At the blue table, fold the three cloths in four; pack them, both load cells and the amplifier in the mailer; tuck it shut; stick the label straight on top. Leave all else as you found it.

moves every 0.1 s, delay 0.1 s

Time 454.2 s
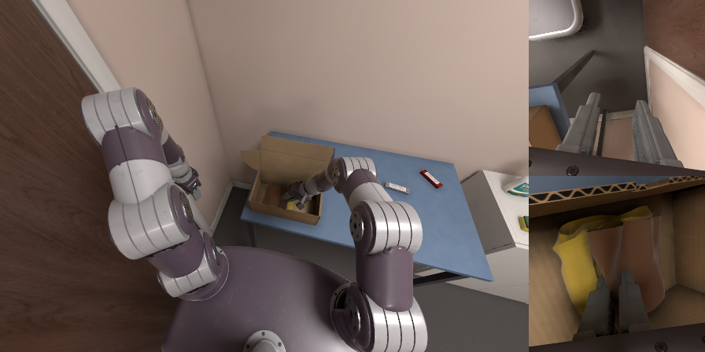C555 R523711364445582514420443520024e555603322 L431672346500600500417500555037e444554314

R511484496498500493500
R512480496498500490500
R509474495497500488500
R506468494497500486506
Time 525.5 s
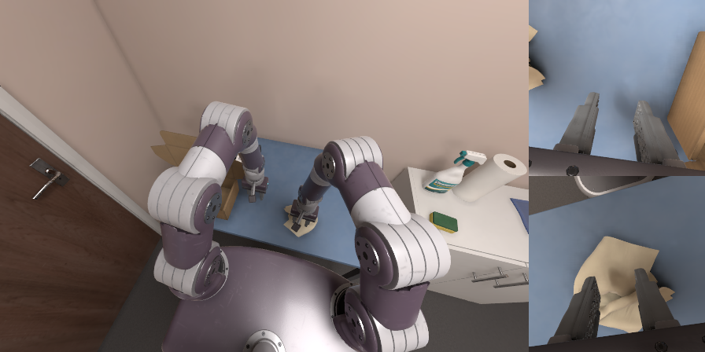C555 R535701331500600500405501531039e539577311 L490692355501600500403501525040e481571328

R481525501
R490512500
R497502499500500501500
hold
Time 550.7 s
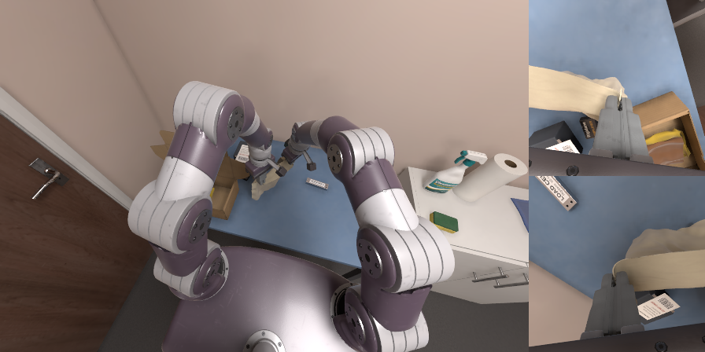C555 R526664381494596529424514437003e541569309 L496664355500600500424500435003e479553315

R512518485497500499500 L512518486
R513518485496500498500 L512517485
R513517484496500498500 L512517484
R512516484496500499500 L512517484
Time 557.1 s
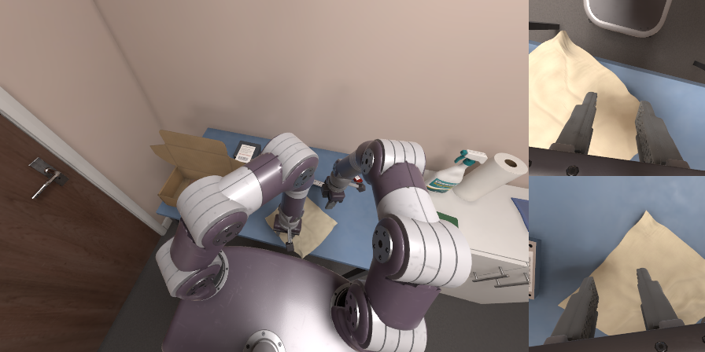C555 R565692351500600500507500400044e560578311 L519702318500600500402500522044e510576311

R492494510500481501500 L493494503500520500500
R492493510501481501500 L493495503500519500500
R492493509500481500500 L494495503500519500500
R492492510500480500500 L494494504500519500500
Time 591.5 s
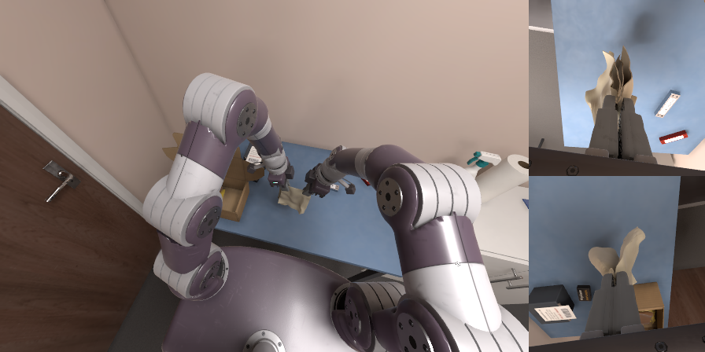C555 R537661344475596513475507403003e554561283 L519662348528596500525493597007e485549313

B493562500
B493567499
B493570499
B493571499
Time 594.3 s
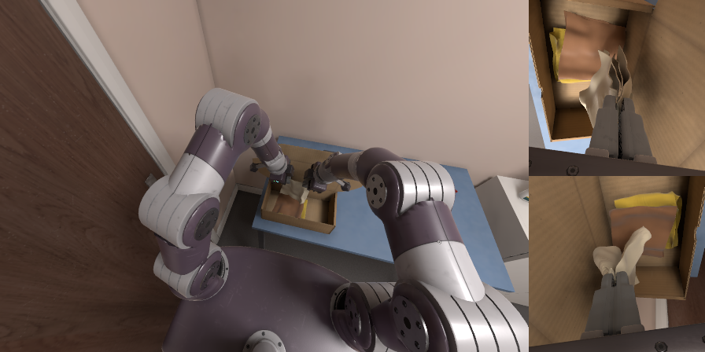C555 R540669358479592533477529407003e552566289 L522670362533592520523471593007e485557317

R504524517511500497500 L503524517511500497500
R504526515511500497500 L503525515510499497500
R504525514510501497500 L503524514510499497500
R503515509507501498500e500521499 L502515509507500498500
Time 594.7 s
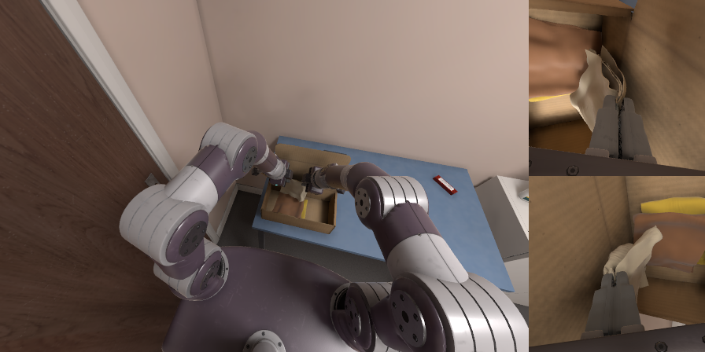C555 R542680366483587547479543412003e552578290 L523680370536587533522457588007e483572314

R501505503e500508500
Re500502500
R500499499501500500500 L500499499
hold
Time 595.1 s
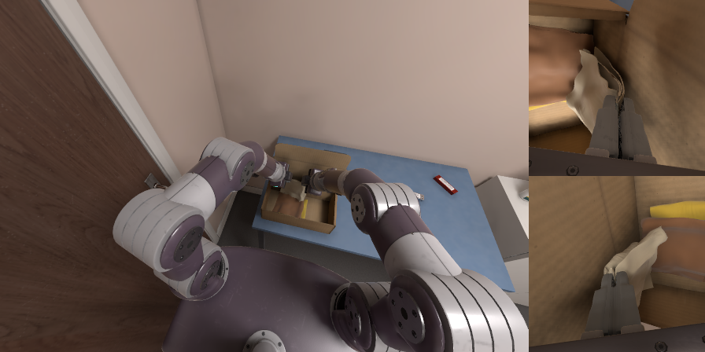C555 R542682368484585550479547414003e552583290 L524682372538585537521453586007e482579312

hold
hold
hold
R499499500
hold
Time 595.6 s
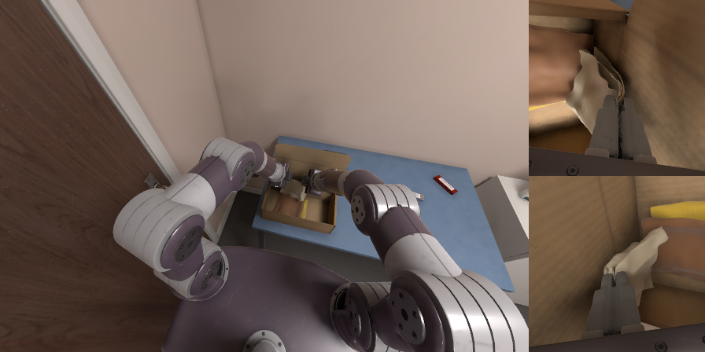C555 R542682368484585551479547414003e552584290 L524683372538585537521453586007e482579312

R500499500
hold
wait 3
R497488490497500501500 L498488490497500501500
R495478480493500502500 L495477481494500502500
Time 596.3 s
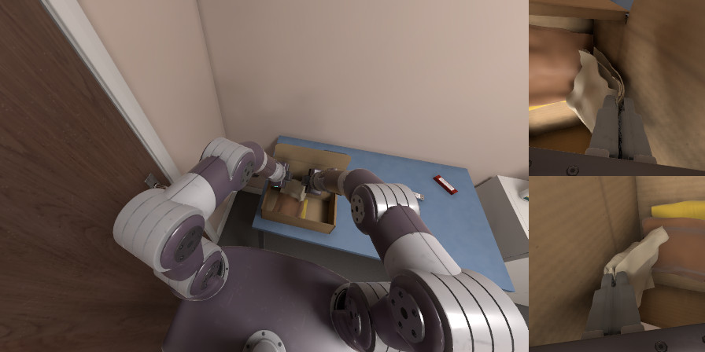C555 R542682368484585551479547414003e552584290 L524683372538585537521453586007e482579312

R494471475492500502500 L494472475492500502500
R494472474491500502500 L494474474491500502500
R493476473490500502500 L493477472490500503500
R493482470489500503500e499483499 L492482469489500503500e501470498
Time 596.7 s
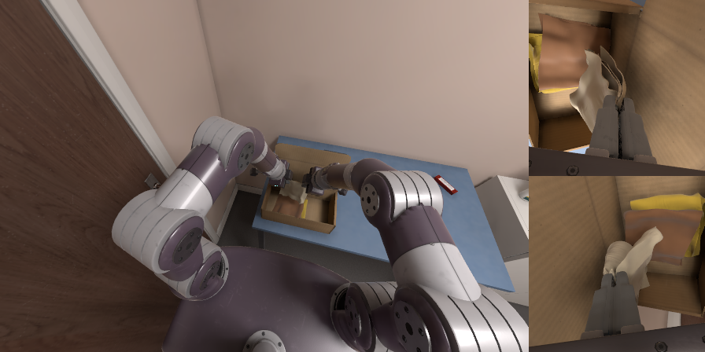C555 R540672359482589542477538410003e552570288 L522673363535589529522462590007e482564312

R492485467488500503500 L491486466488500503500
R491485464488499503500 L491487464488500503500
R491488463488499503500 L491490463488500503500
R491492463489500503500 L491494463488500503500
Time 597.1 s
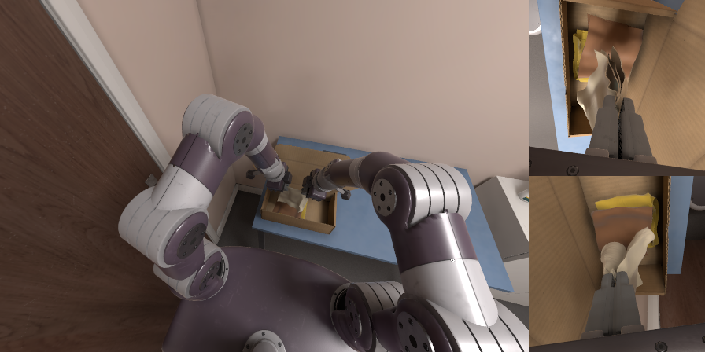C555 R537667348479593529476524406003e551561284 L519668352532593517523475594007e482554310

R491498464490500502500 L491499464489500503500
R491505464491500502500 L491505464491500502500
R493513470493500502500 L492513471494500502500
R494519478495500501500 L494520478495500501500
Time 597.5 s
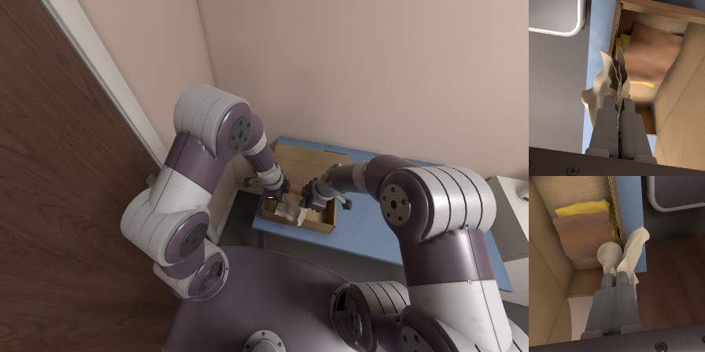C555 R533666332475596515476508403003e551557279 L515666336528596501523492597007e482550307

R497526487 L497527487
R499531495 L498532495
R501531506501500500500 L501531506501501500500
R504528516503500499500 L503527516503500500500
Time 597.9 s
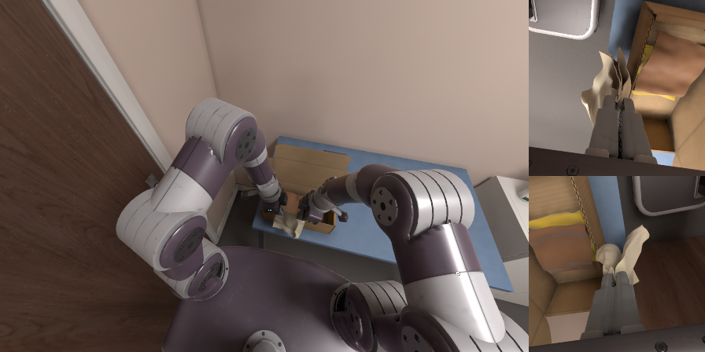C555 R532676326474596510476504403003e550563283 L514677330528596497524496597007e484557310

R506524523504500499500 L505523523504500499500
R507520527505500499500 L506520527505500499500
R507517530505500499500 L507517530505500499500
R507515528505500499500 L507515529505500499500
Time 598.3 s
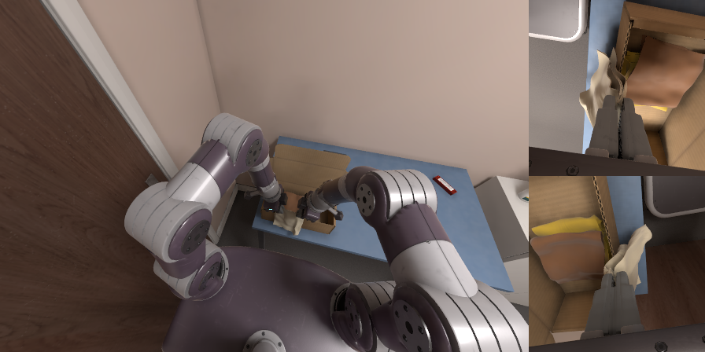C555 R534687335475596514476508403003e550573290 L516688339528596501524492597007e486568315

R505509519 L505509518
L502502506
hold
hold
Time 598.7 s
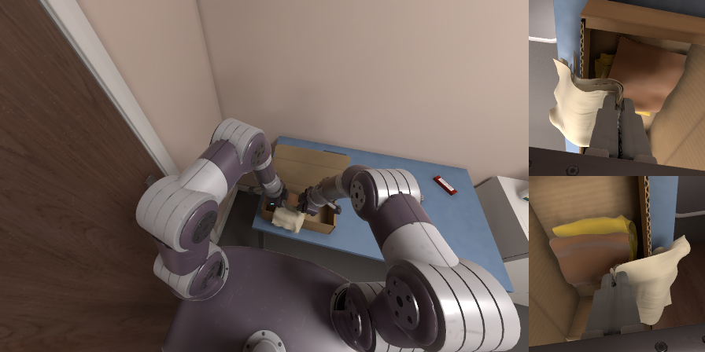C555 R536692342476595518476512404003e551579294 L517692346529596504524488596007e487574318

hold
hold
hold
hold
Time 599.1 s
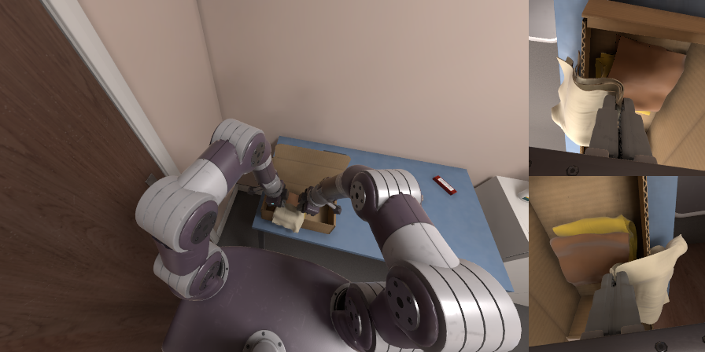C555 R536691343476595518476512404003e551578294 L518692347529596505524488596007e487574319

hold
hold
R502504507501500500500 L501504507501500499500
R504509515502500499500 L503509515502500499500
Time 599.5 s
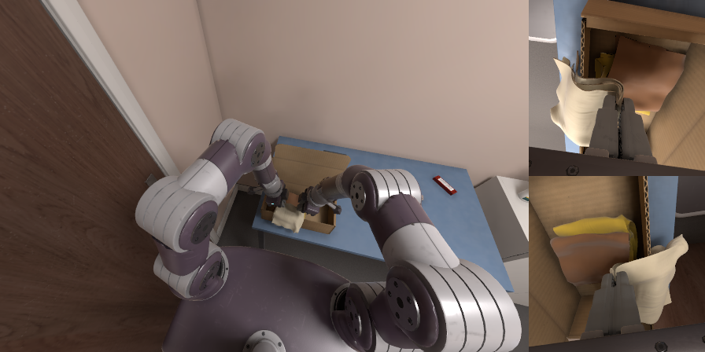C555 R536691343476595518476512404003e551578294 L518692347529596505524488596007e487574319

R504512519503500499500 L504512519502500499500
R504512518 L505511519503499500500
R505511517503500500500 L505511517503499500500
R505511517503500499500 L504511516503500499500
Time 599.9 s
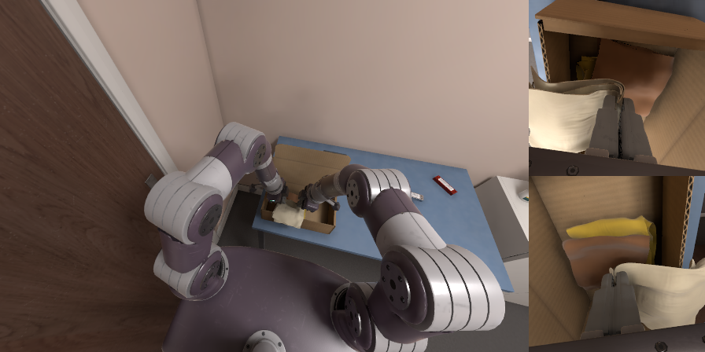C555 R538696349477595521476515404003e552584298 L519697354530595508524485596007e488579322

R504511517503500499500 L504511517503500499500
R503512517503500499500 L504512517503500499500
R504513516503500499500 L504512517503500499500
R504513517503500499500 L504513516503500499500
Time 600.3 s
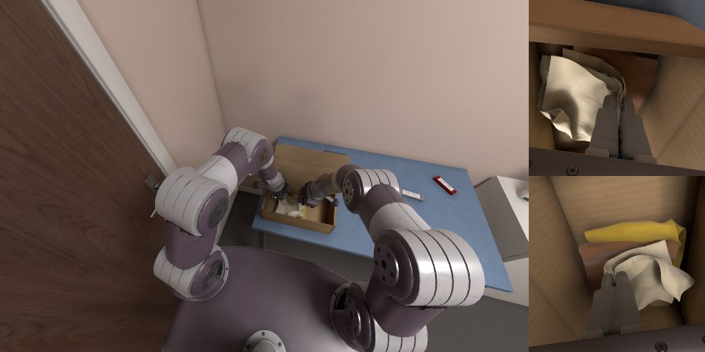C555 R539701357477594524477519405003e553590303 L521702361531594511524481595007e489586326

R504512517504500499500 L504512517504500499500
R504511516504501499500 L504511516504500499500
R503507509503501500500 L502506510
hold
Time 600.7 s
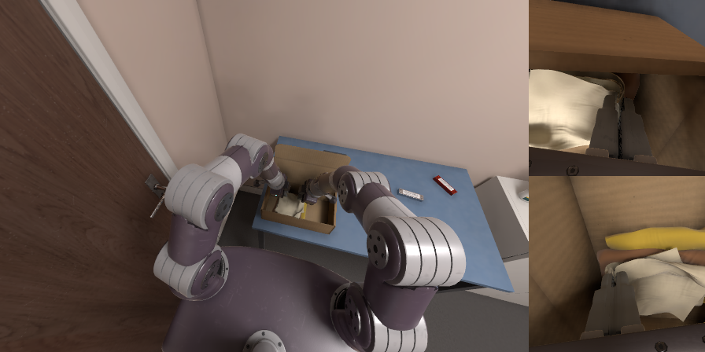C555 R541707364479594528477523405003e553597306 L523708368532594515524477594007e489593328

hold
hold
hold
R500499501500500500509 L500500501500500500505
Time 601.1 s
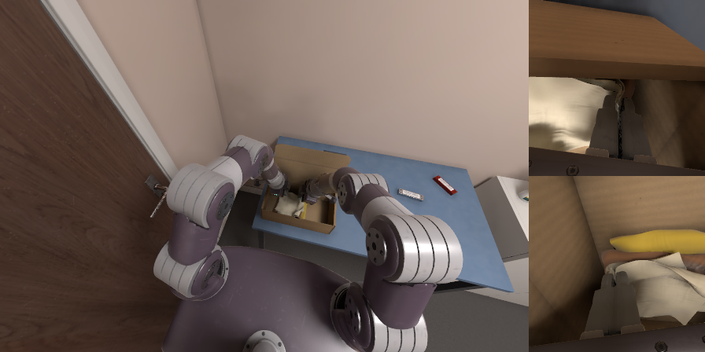C555 R541708365478593529476524406003e553599306 L523708369532593516524476594007e489594329

R501500503500500500513 L500501502500500500509
R501499503 L500500502
L501498502
R500497500 L500497500
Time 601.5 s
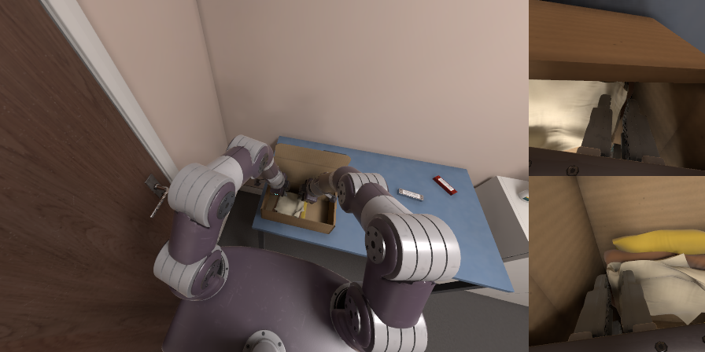C555 R542708366478593529476524406016e554599307 L523708370532593516524476594016e489594329

R500495499 L500495499
R499487498 L499487497
R499478495 L499478495
R498468491 L498468490
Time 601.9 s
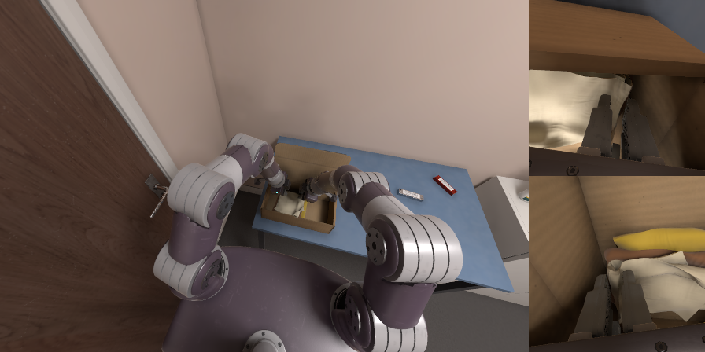C555 R542706366478593529476524406016e553597306 L523706370532593516523476594016e489592329

R497464486 L497464486
R497475489 L497475489
hold
L500500499
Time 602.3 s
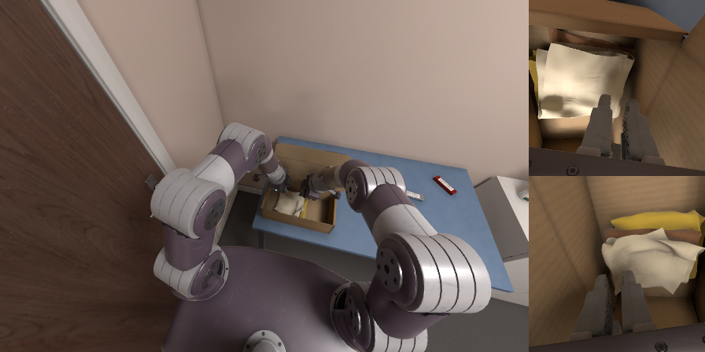C555 R541693363479593530476525406016e553586302 L522694367532593516523475594016e487581325

R500500501
R500498498500500499504 L499498498500500501500
R502493491498501498500 L495491494500499504500
R505489485495502496500 L490484491499498507500
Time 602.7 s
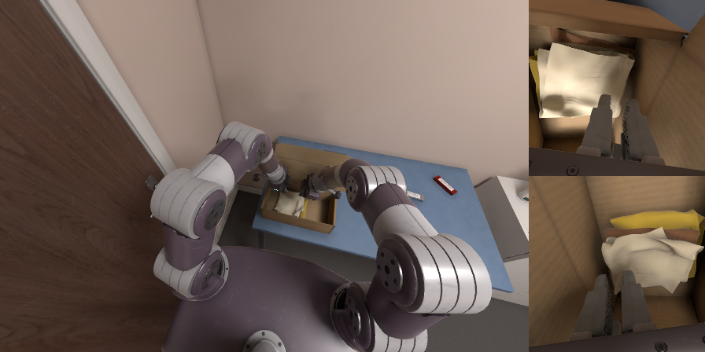C555 R541693362479593529476524406020e553586301 L522694366532594516524476594016e487580324

R507487482494504495500 L488482490497498509500
R507488482494504495504 L488482490497498510500
R506488483493504495500 L488482489497497510500
R506488483493503496500 L489483489497497509500
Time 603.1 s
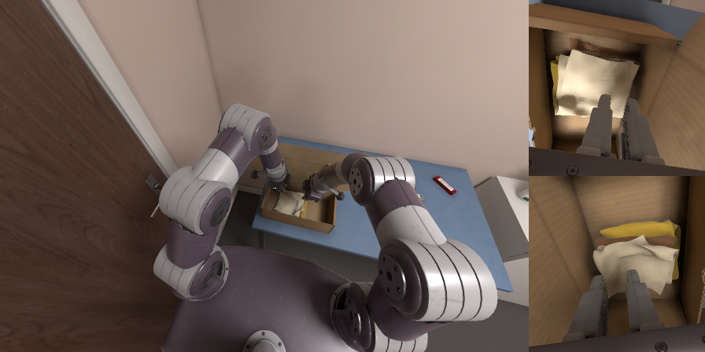C555 R543689356486596523473519406024e552578301 L518687363520597514524481595016e491569327

R504492488496502497500 L492489492498499506500
hold
hold
hold
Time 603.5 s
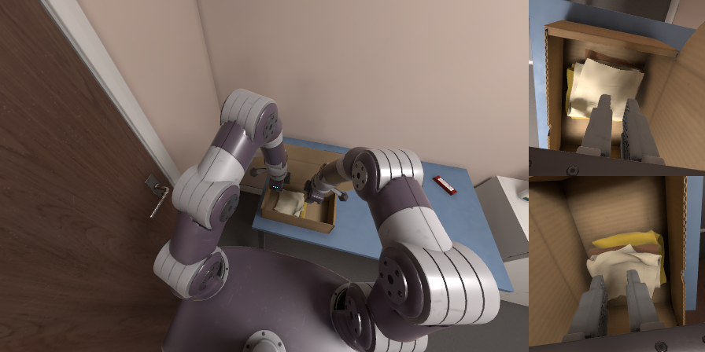C555 R545686352490598518471515405024e551573301 L515682360512599512523486596016e492563327

hold
hold
B500498500
B500491500
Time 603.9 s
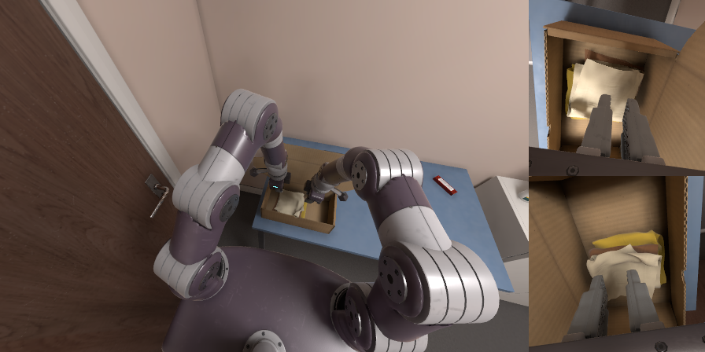C555 R545686352490598518471514405024e551573301 L515683360512599511523486596016e493563326

B500480500
B500469500
B500459500
B500450500
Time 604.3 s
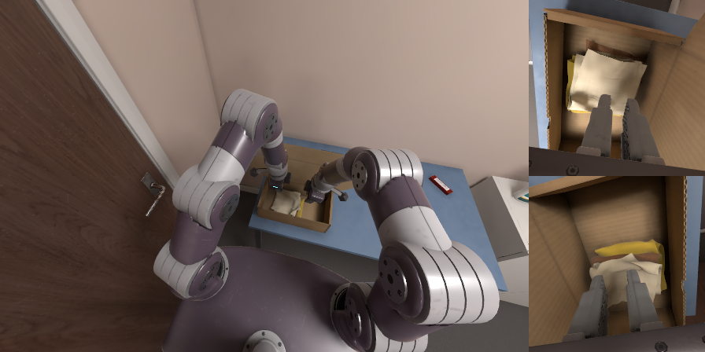C555 R546686351491598518471514405024e554573300 L516683360512599511523486596016e495563326

B501443500
B501437500
R500499499 B500433500
B500431500
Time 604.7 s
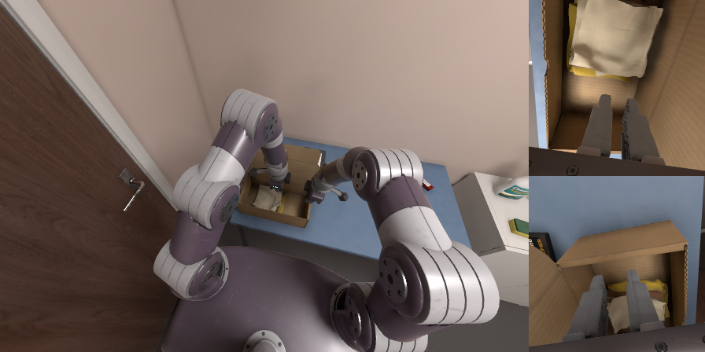C555 R545686352491598518471514405024e555573300 L515682360512599512523486596016e496563326

B500430500
B500430500
B500433500
B501437500
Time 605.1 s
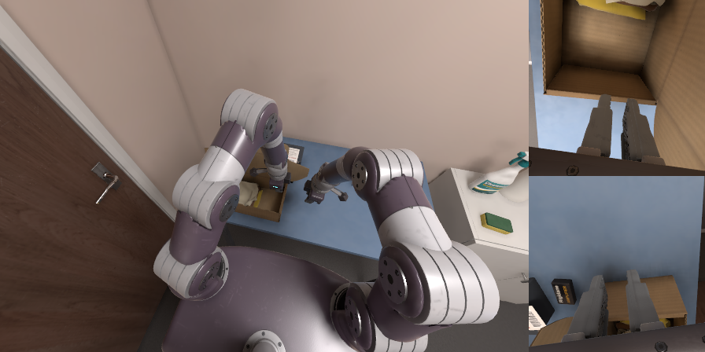C555 R545686352490598518471514405024e551573301 L515682360512599512523486596016e492563327

B501443500
B500450500
B500459500
B500468500
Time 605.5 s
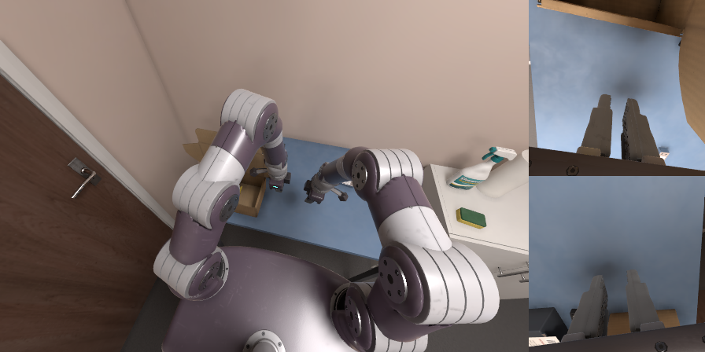C555 R544686352490598518471514405024e550573301 L514683360511599512523486596016e491563327

B500478500
B500489500
B504495500
B512492500
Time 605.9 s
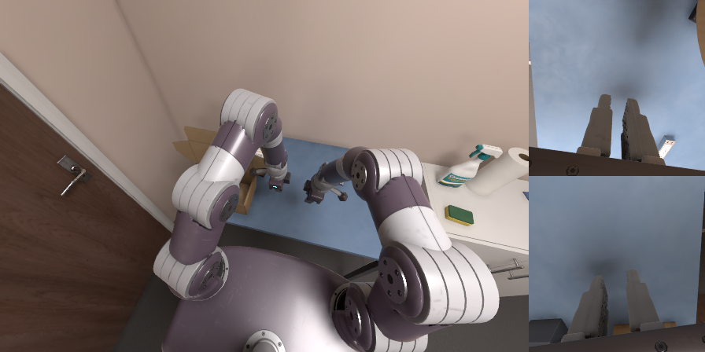C555 R544686352490598518471514405024e550573301 L514682360511599512523486596016e491563327

B522483500
B532474500
B541467500
B547463500
